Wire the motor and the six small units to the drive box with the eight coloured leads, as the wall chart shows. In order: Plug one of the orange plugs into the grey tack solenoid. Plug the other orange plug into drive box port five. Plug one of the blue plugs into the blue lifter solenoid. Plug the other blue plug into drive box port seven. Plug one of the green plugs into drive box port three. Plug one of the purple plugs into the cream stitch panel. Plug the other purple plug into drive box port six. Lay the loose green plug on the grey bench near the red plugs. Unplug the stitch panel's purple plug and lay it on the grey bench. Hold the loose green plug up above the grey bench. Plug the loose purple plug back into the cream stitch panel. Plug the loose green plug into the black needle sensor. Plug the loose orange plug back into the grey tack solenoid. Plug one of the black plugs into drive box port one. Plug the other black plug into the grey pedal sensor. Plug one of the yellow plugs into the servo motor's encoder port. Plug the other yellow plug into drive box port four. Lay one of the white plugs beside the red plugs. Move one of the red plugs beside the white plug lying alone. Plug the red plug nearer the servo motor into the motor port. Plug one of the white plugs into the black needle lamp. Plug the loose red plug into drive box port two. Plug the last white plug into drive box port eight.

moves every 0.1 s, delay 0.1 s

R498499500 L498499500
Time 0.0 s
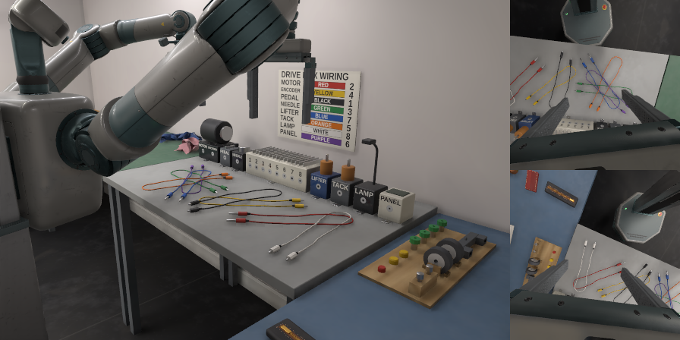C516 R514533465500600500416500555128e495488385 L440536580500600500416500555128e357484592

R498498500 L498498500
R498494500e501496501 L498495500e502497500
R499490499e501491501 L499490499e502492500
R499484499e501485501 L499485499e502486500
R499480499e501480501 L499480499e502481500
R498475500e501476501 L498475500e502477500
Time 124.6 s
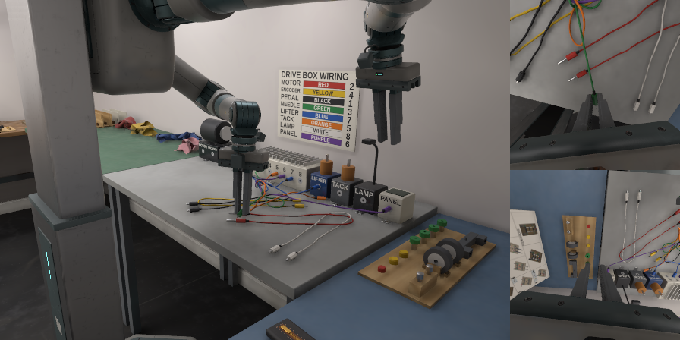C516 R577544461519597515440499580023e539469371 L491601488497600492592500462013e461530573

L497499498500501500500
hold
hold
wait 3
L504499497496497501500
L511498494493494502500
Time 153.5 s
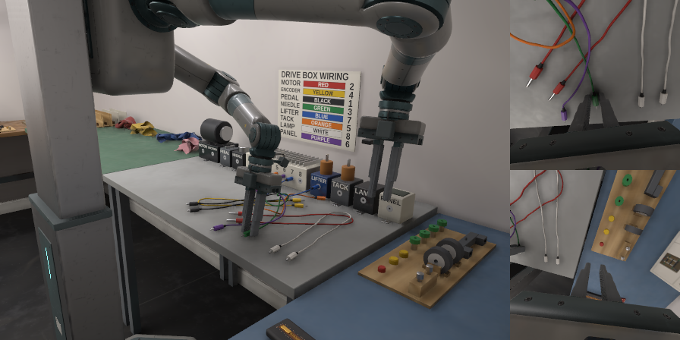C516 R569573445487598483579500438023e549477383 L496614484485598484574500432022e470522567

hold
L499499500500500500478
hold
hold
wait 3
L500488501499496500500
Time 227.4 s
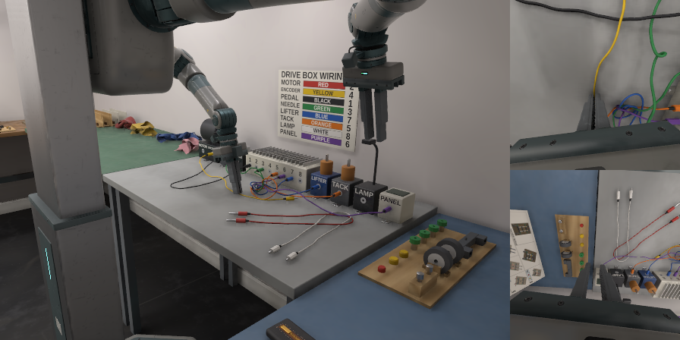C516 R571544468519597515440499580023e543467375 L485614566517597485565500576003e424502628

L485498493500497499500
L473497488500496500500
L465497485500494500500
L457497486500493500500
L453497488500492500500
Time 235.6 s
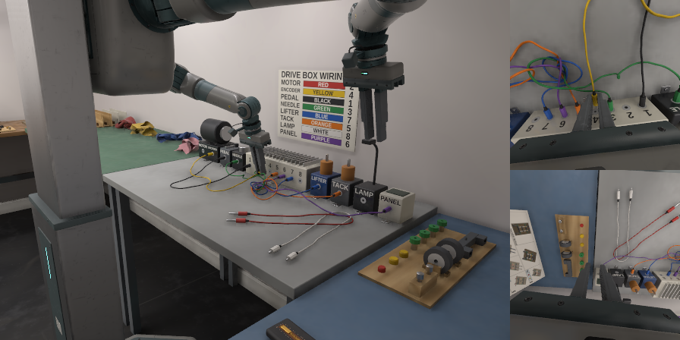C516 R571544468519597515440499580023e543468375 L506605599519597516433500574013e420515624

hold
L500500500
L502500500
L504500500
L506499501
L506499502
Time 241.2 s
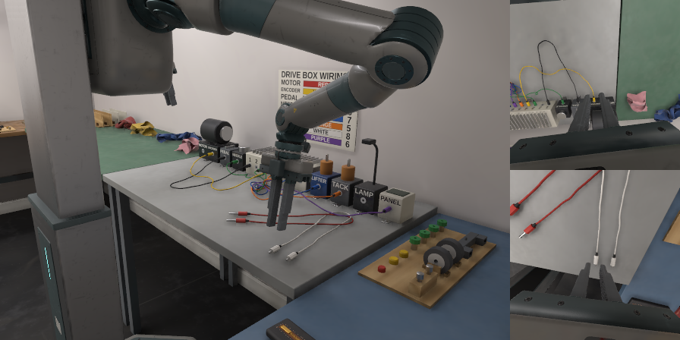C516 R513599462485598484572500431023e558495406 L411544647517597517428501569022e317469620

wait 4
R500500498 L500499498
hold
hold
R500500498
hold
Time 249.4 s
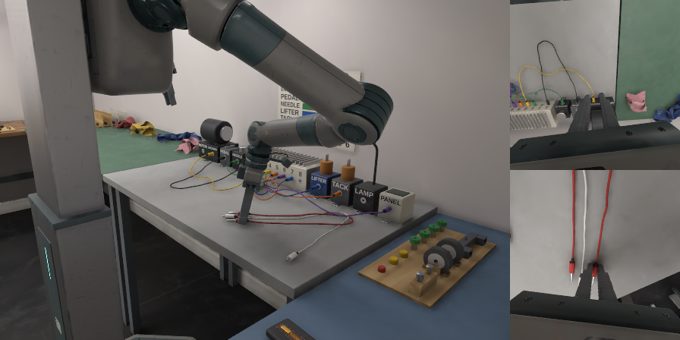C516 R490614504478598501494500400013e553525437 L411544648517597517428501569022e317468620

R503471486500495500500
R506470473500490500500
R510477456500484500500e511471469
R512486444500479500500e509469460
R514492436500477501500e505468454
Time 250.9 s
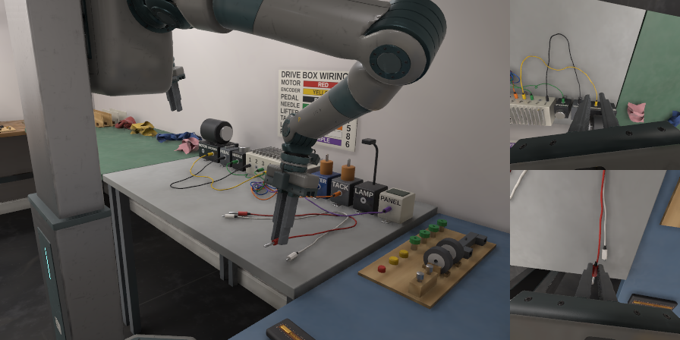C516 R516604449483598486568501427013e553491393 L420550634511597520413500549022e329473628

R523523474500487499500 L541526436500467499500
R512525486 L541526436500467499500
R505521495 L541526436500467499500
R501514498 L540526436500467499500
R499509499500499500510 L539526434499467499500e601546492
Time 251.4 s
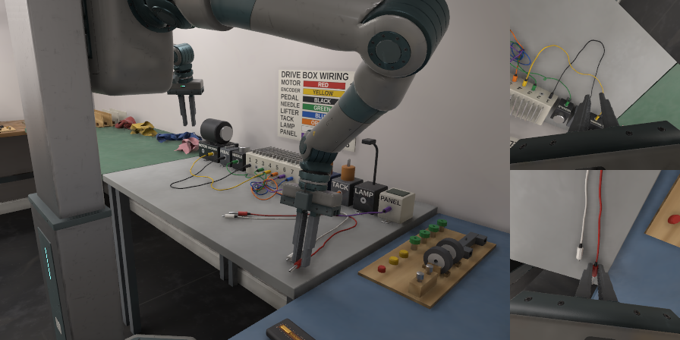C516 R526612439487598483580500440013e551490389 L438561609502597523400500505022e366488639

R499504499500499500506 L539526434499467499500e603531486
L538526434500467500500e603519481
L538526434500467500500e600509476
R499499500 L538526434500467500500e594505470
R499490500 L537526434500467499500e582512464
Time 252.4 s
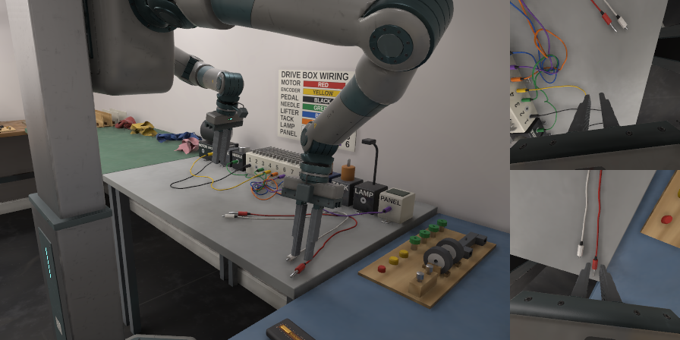C516 R527604439487598483580500440022e550486386 L470583555482597515437501422022e439508617

R503430513500504500500 L536526433499468498500
R503430513 L535525435500468498500
R503436512499503500500 L531523441500471498500
R502445510 L526520449500475499500
R501458508499502500500 L519515462499482499500
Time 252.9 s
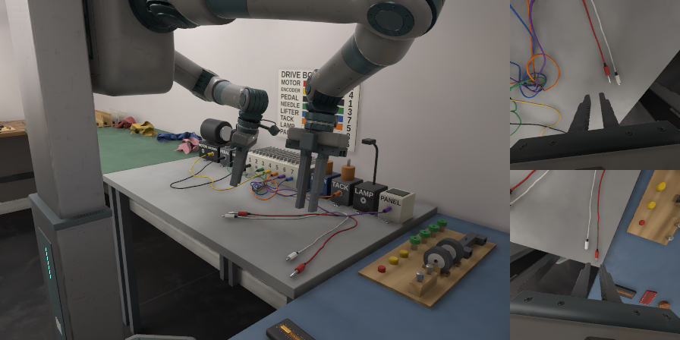C516 R529574445487598484577500437022e545475378 L486595526478597505481501402022e456524591

R500470505 L513510474499487499500
R500483503 L507505486
R499491502500501501500 L503502493
hold
L500499499500500499500
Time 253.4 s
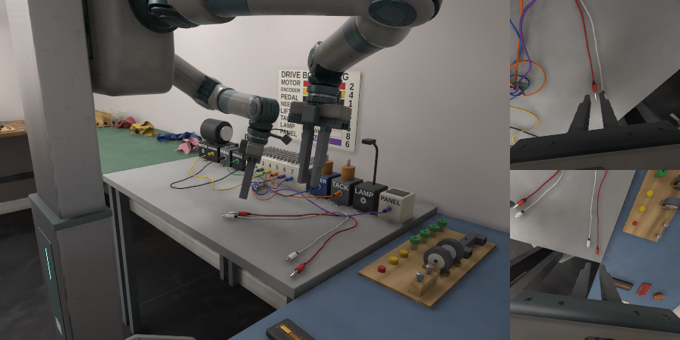C516 R529565446486598484576500436022e545474377 L491599517477597501496500400022e457527585

L499499500
hold
hold
hold
R498499502 L498499502
hold
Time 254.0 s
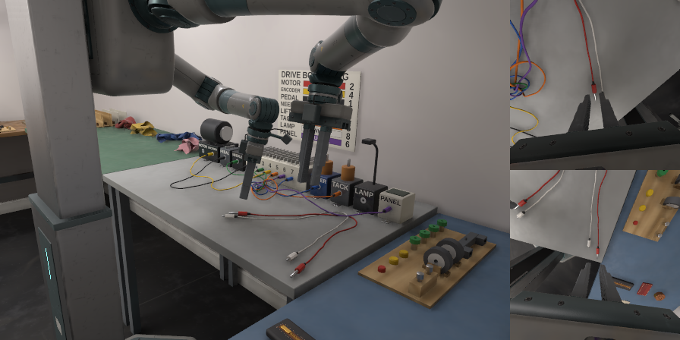C516 R529565446485598484576501435022e545474377 L491599517478598501496501400022e457527586

L498499502
hold
hold
hold
L499508500500501500497
L499517500500503500500
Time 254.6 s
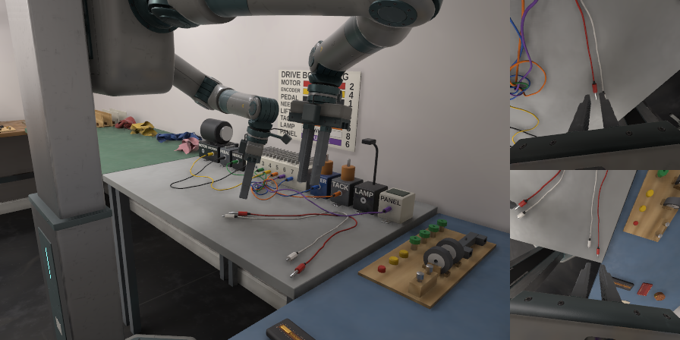C516 R529565447485598484576501435022e545474377 L491599518478598501496500400022e457527586

L499528500500504500500
L499532500500504500500
L499531500500503499500
L499525500
L499518500
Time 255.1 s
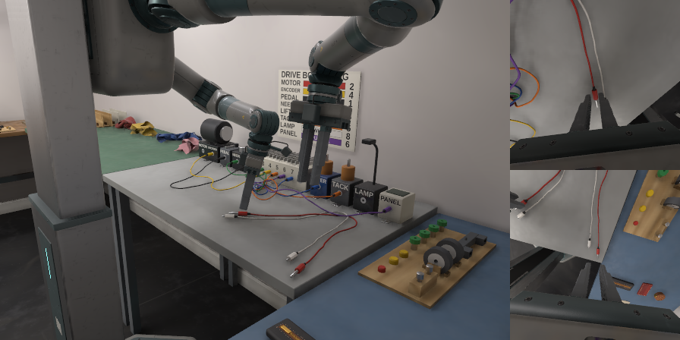C516 R529565447485598484576501435022e545474377 L491610517478597503491501400019e456531583

L499512500
hold
L499502500500500500500
hold
L499501500500500500481
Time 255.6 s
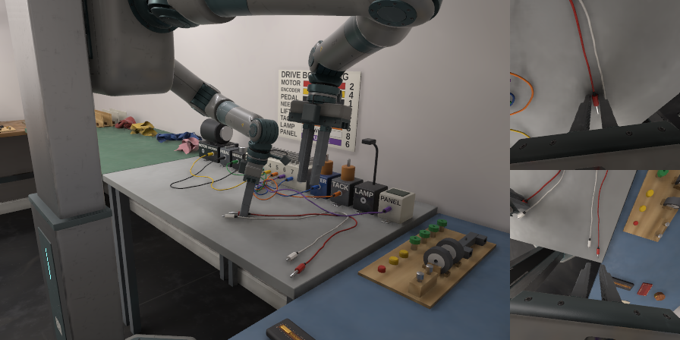C516 R529565447485598484576501435022e545474377 L491614517478598503491501400019e455532582

hold
hold
hold
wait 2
L497489504
L495477506
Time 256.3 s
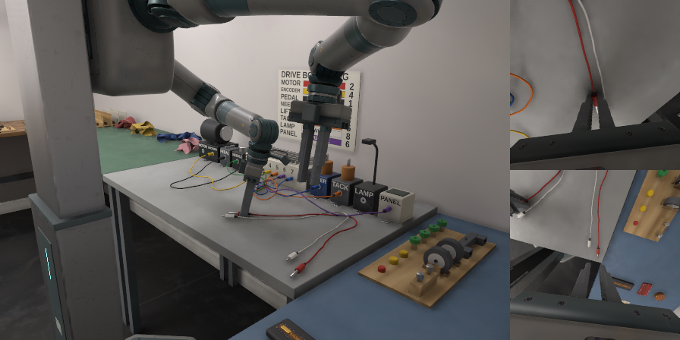C516 R529565447485598484576501435022e545474377 L491614518478598503491501400013e455532582

L489460512500502501500
L482452519500506502500
L470458534500514502500
L459471547501521502500
L451485557501527502500
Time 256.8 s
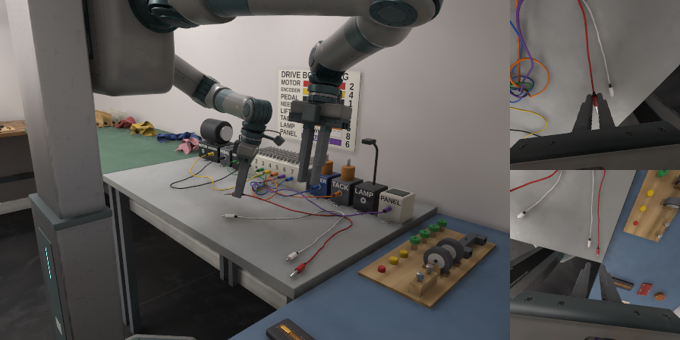C516 R529565447485598484576501435022e545474377 L485599525478597505482501402013e454526591

L448492562501529502500
L448496564501530502500
L450497566500531501500
L453497568500531501500
L456497570500531501500
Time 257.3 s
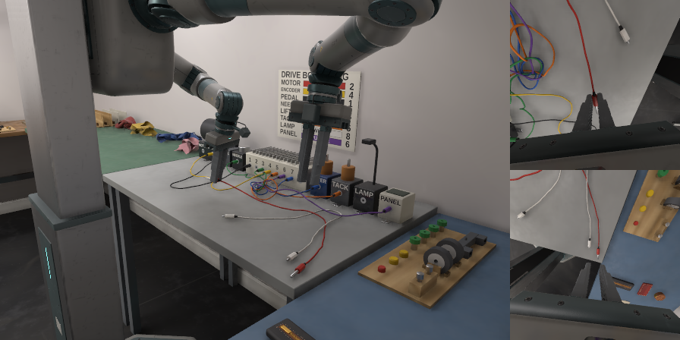C516 R529565447485598484576501435022e545474377 L465596551481597514443501418013e440517612

L461497571501531501500
L464497573501531501500
L468496574501531501500e442458539
L471496576500531501500e438456535
L473496576500531500500e433455531
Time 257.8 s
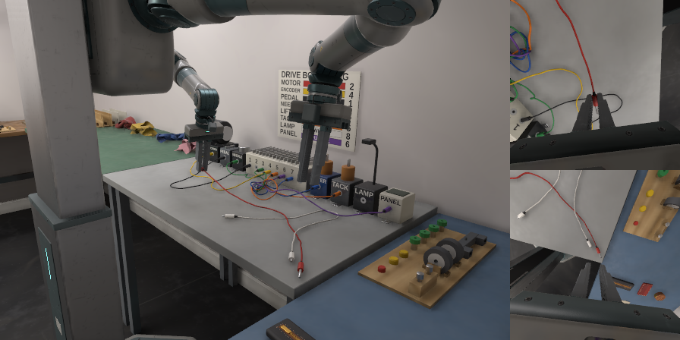C516 R529565447485598484576501435022e545474377 L450595580489597522413501450013e417503631

L474497577500530500500e431457525
L474496577500530500500e425462519
L475496577501530500500e420471512
L475496577501531500500e418478505
L475497578501531500500e420482499
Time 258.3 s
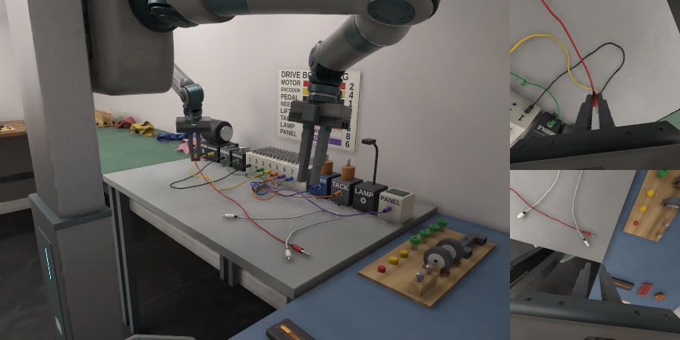C516 R529565447485598484576501435022e545473377 L439594615499597524400500496013e380484641

L474497578501531500500e426481495
L475496578501531500500e431485491
L475496577501531500500e441488489
L475496577501531500500e451488489
L476496576501531499500e464486491
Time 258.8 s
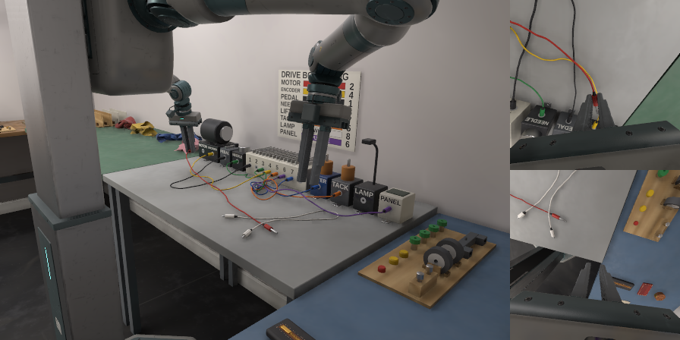C516 R529565447485598484576501435022e545474377 L428593647510597523408500539013e353478638

L477496575501530499500e477486494
L480501572501528499500
L484507570501526500500
L492518558501520500500
L503529543502513500500e527521506
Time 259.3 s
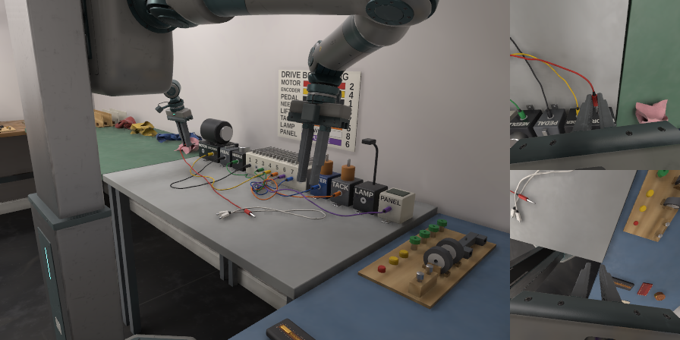C516 R529565447485598484576501435022e545474377 L421595674518597517427501569013e348475637

L508532526
L509528514
L506518506
hold
L501502499500501500500
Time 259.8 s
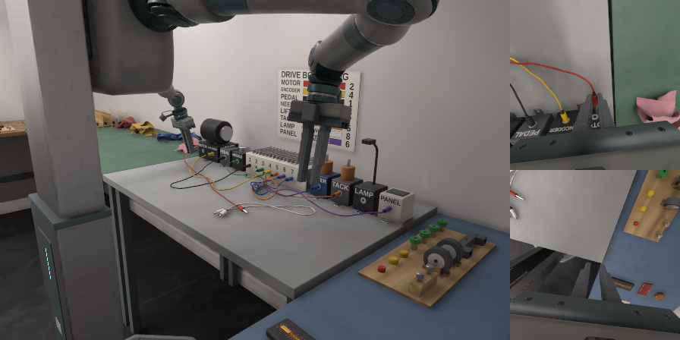C516 R529565447485598484576501435022e545473377 L423605684519597517433500574013e357482639

hold
hold
hold
hold
L501499499
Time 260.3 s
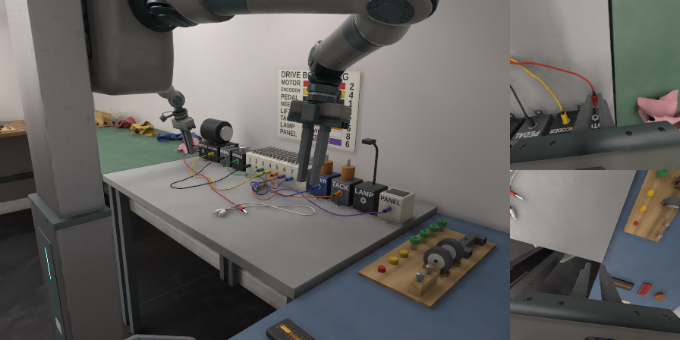C516 R529565447485598484576501435022e545473377 L424606684519597517434500575013e358483639

L503500499
L505500499
L506500499
L506499499
L506499500
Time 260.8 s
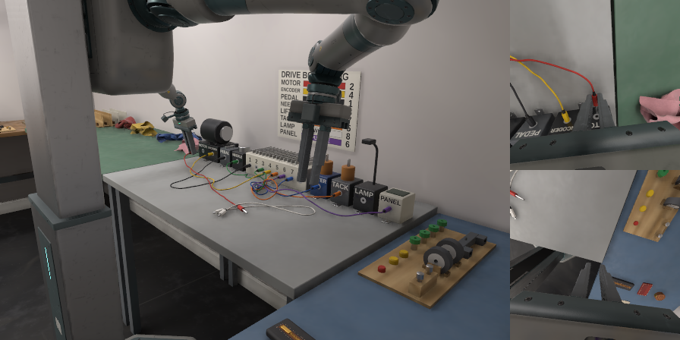C516 R529565447485598484576501435022e545473377 L425606684519597517434500575013e359483639

L506499502
L506499503
L505499504
L505499504
L505499504
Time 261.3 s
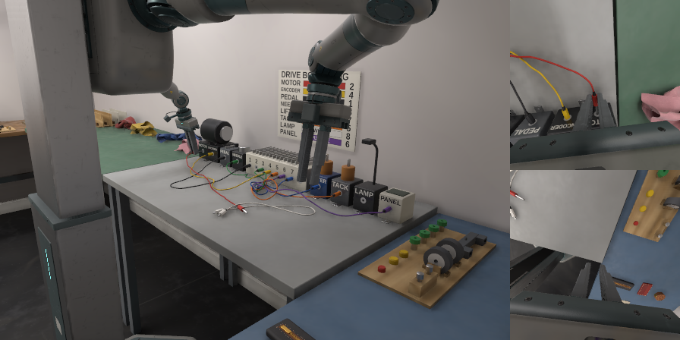C516 R529565447485598484576501435022e545473377 L428606685519597516434500575013e361484639

L506499505
L508499507
L509499508
L500500500500500500500
L500500500501500499500
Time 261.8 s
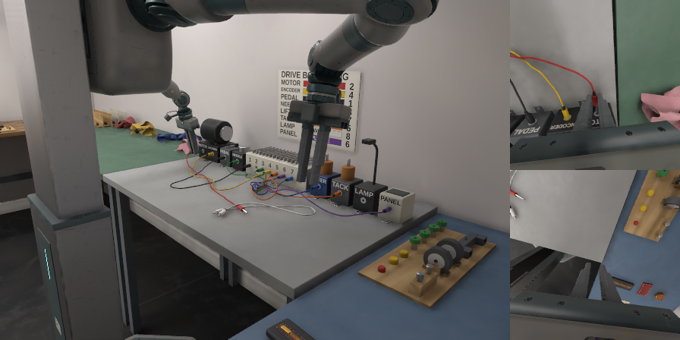C516 R529565447485598484576501435022e545473377 L428606685518597516433500575013e363484640

hold
hold
hold
hold
hold
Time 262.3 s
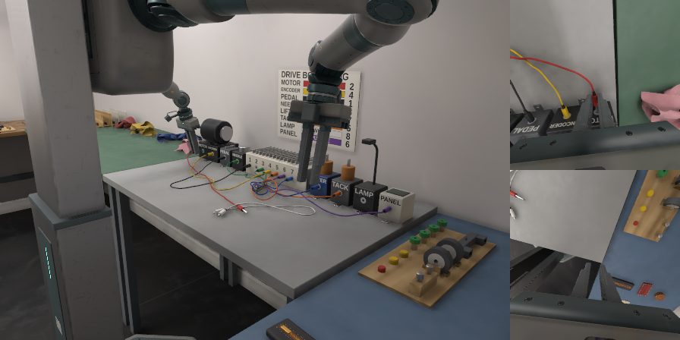C516 R529565447485598484576501435022e545473377 L428606685519597516433500575013e362484640

hold
L500500499
L501500500500500500500
L503501502
L505501503
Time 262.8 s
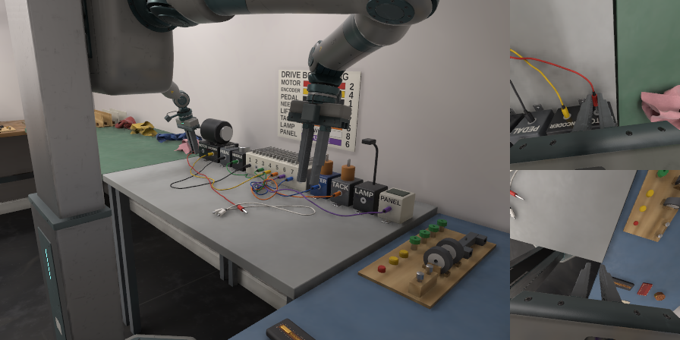C516 R529565447485598484576501435022e545473377 L428606685519597517433500574013e362484640

L506500504
L506500505500500501500
L506500505
L508500506
L509500507
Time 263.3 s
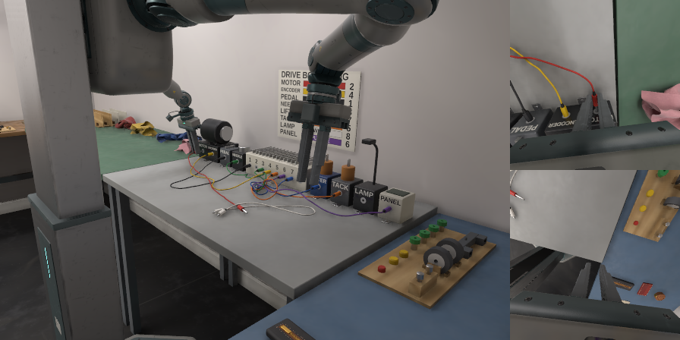C516 R529565447485598484576501435022e545473377 L429606686517597516433500574013e364485640

L510500508
L511499510
L513500511
L514500512
L513500511
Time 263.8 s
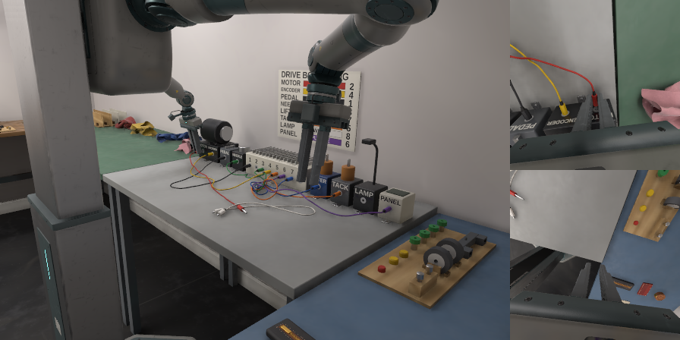C516 R529565447485598484576501435022e545473377 L431606687516598515433500574013e367486640

L514500511
L513500511
L500501501500500500500
hold
hold
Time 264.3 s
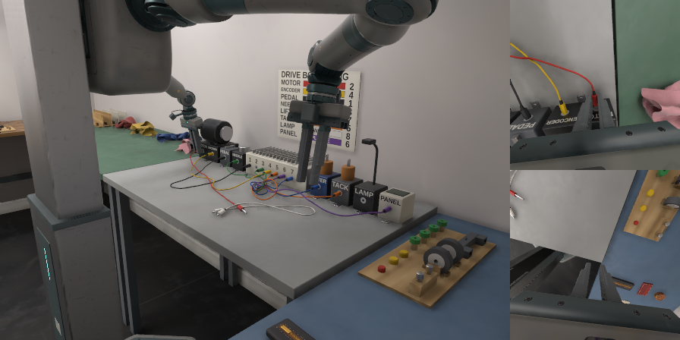C516 R529565447485598484576501435022e545474377 L431606688515598514433499574013e369486640

hold
hold
hold
L502501501501500499500
L502500501501500498500
L502500502
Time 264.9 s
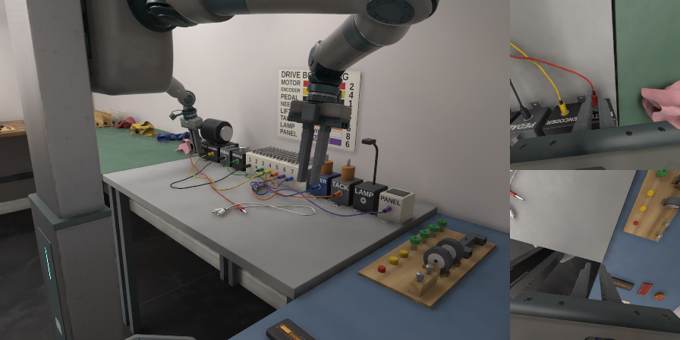C516 R529565447485598484576501435022e545473377 L431606688515598514433499574013e368486640

L503500503502500497500
L505500505
L506499506502500497500
L508499508503500497500
L509499509503500496500
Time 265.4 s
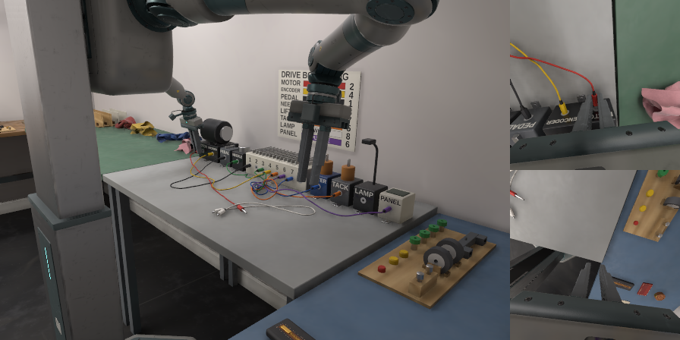C516 R529565447485598484576501435022e545473377 L431606688516598514433500574013e367486640

L510499510
L511499511
L500501501500500500500
hold
hold
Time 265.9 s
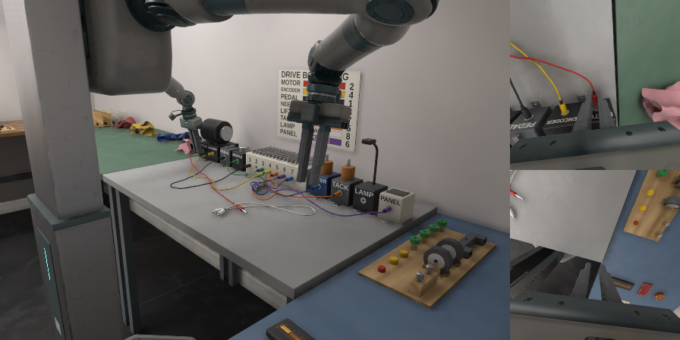C516 R529565447485598484576501435022e545473378 L431606688516598514433501575013e368486640

hold
hold
hold
hold
L502500501502500498500
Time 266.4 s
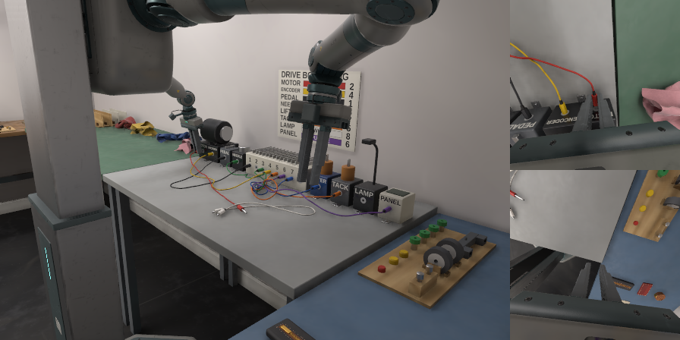C516 R529565447485598484576501435022e545473377 L431606688516598514433500575013e367486640

L502500501503500497500
L502500501503500496500
L502499501503500496500
L501499501503500496500
hold
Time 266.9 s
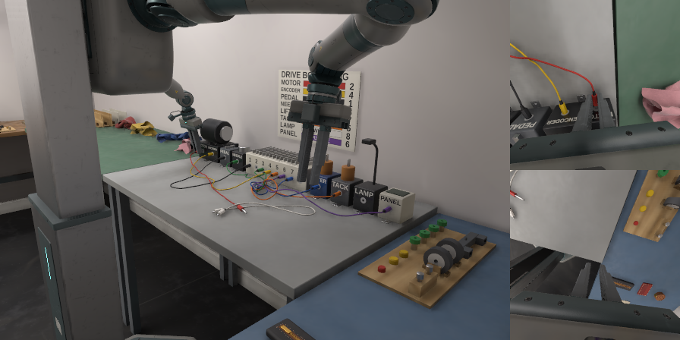C516 R529565447485598484576501435022e545473377 L431606688518597516433500575013e366486640

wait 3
L501499501
L502499502
L502499503502500498500
L503499503
L504498504
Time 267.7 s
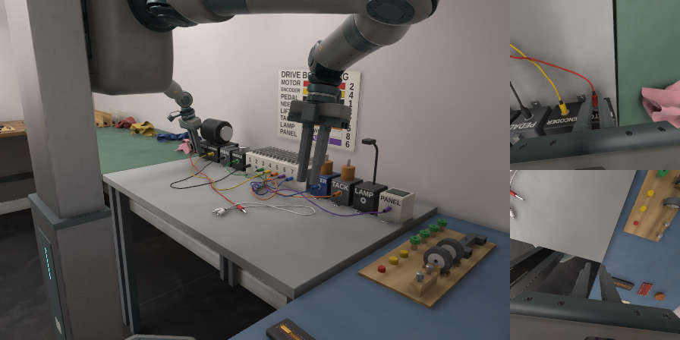C516 R529565447485598484576501435022e545473377 L431606688519597516433500575013e365486640

L505498505503500498500
L506498506503500497500
L508498507
L509498509
L510498510
L511498511
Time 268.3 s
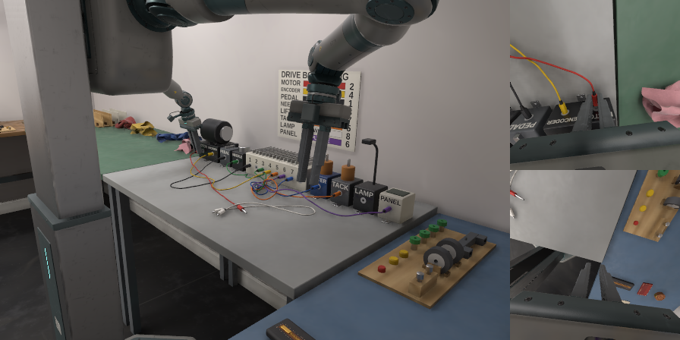C516 R529565447485598484576501435022e545473377 L431606688519597517433500575013e365486640

L500501501500500500500
hold
hold
hold
hold
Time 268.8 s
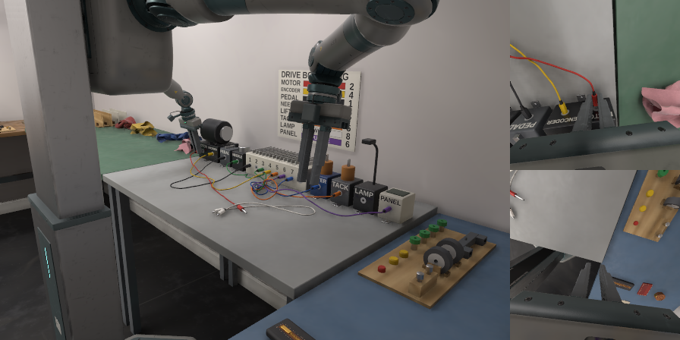C516 R529565447485598484576501435022e545473377 L431606688519597516434500575013e365486640

hold
hold
L502499501
L502498502
L503497503
L504495504
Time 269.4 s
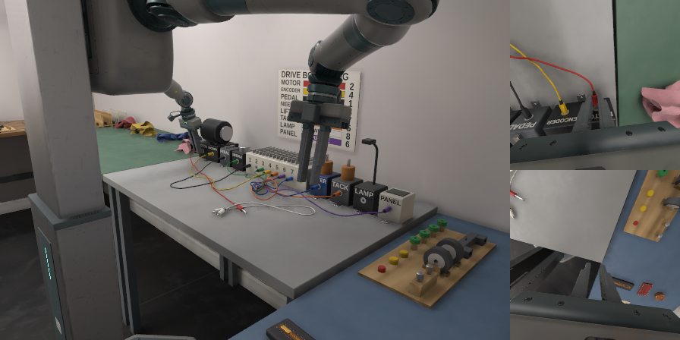C516 R529565447485598484576501435022e545473377 L431606688518597516434500575013e365486640

L505494505
L506494505
L506494506
hold
hold
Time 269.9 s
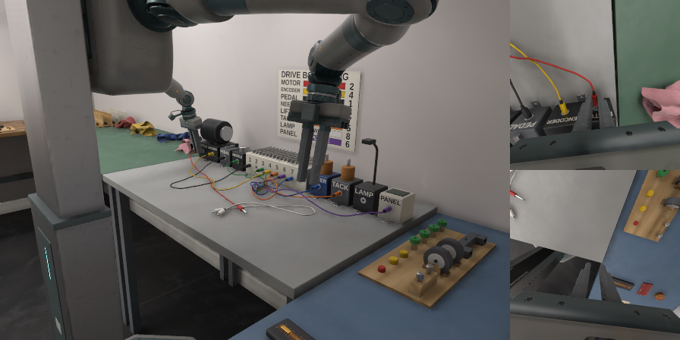C516 R529565447485598484576501435022e545473377 L431606688517597515434500575013e366486640

hold
hold
L506494506
L507494506503500497500
L508494507504500496500
L509494507
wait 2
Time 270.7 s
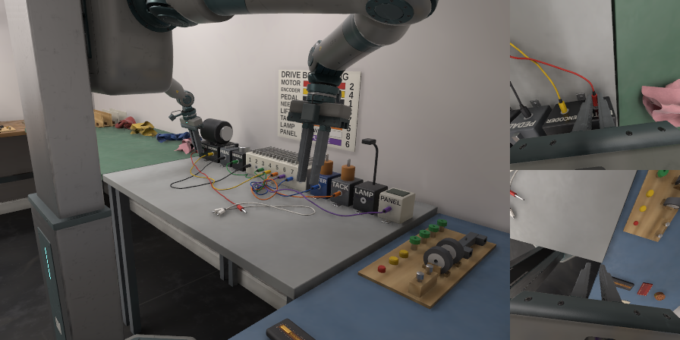C516 R529565447485598484576501435022e545473377 L432606689518597516434500575013e366486640

hold
hold
hold
L505494504
L506494505
L507494506
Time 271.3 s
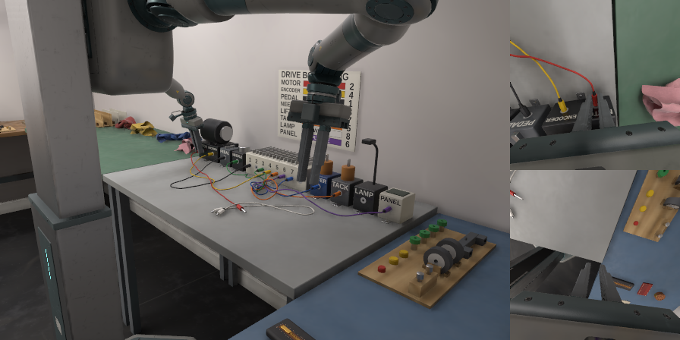C516 R529565447485598484576501435022e545473377 L432606689518597516434500575013e366486640

L508494506
hold
hold
hold
L505494504
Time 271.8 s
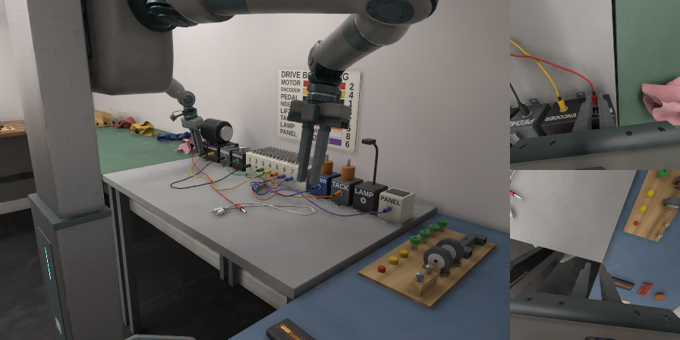C516 R529565447485598484576501435022e545473377 L433606690518597516434500575013e367486640

hold
hold
R495503510500499500500 L503497502
R490508522500498500500 L501500501502500497510
R484514538500497500500 L500500500502500497509
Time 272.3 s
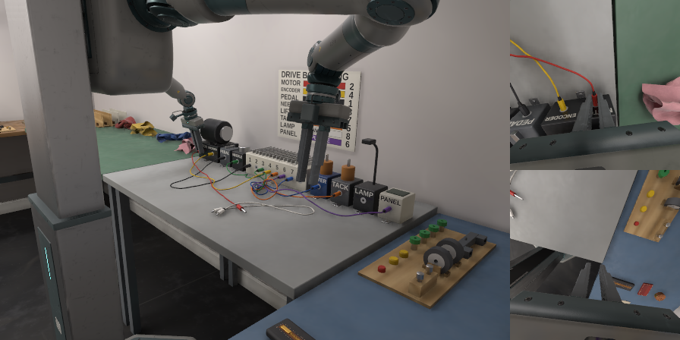C516 R528565448486598484576501436022e545474378 L433606690519597516434500575015e367487640

R479519551500497500500 L497501498
R472522561500496500500 L493493494
R467524567500495500500e538538591 L487482489
R463525569501495500500e530539598 L479468481
R460526568501495500500e521540600 L475457474500499500500
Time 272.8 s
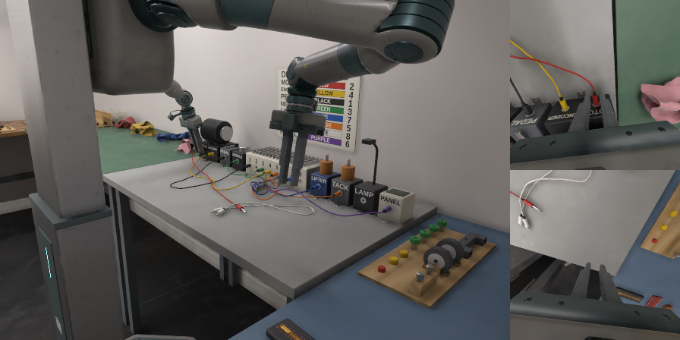C516 R519574471486597482580500440022e560485404 L431603688521596518434500575022e364485640

R457527566501495500500e511541599 L474448467
R454527564501494500500e501542597 L476442462499498501500
R450527561501494500500e492542594 L479438458498497502500
R448527559501494500500e484540591 L481437457498497502500
R445528556501495500500e476540587 L482437456498497502500
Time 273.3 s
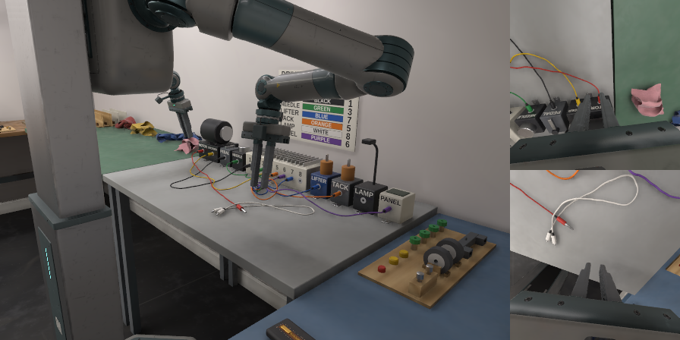C516 R500585498488597481585500447022e564502445 L422582674519596518432500573022e343474635

R444527553501495500500e470538581 L482437456498497502500
R448524546501495500500e468533569 L481437455498497502500
R454520538501496500500e469527556 L482437456498497502500
R466515528501497500500e476519540 L483443460498497501500
R476511519 L486451465
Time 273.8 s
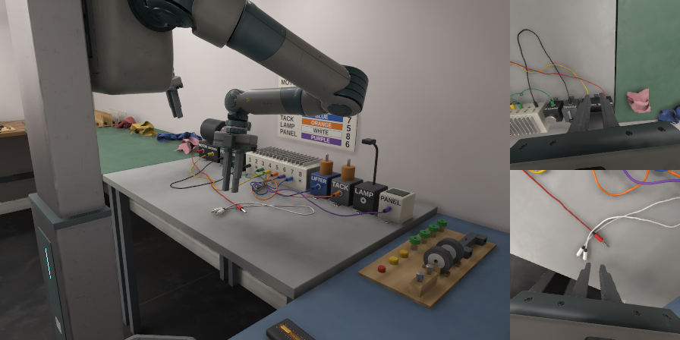C516 R479596518489597480588500453022e553517477 L414556657517597517429500570022e325469626

R487506510 L490464474499498501500
L493475481
R498500501 L497485489
hold
hold
